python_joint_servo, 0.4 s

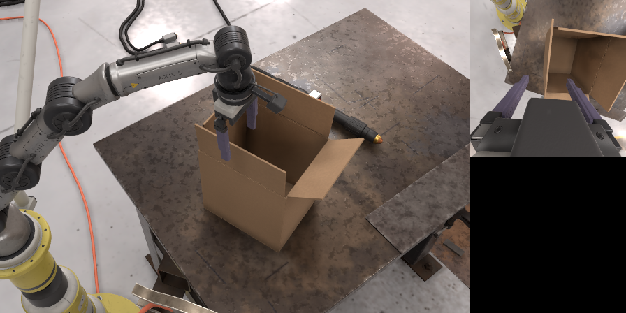R joints -16 40 -5 42 4 100 -138, 511 165 379, 3 7 -100, 42 90 8, 80. Camera 607 -446 1127, -10 60 -79, 99 16 -1
arm.servo_j([-0.285, 0.694, -0.084, 0.741, 0.062, 1.741, -2.404])
arm.gripper.move(0.080)

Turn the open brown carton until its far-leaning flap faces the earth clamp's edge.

arm.servo_j([-0.293, 0.611, 0.018, 0.946, 0.055, 1.519, -2.410])
arm.gripper.move(0.063)
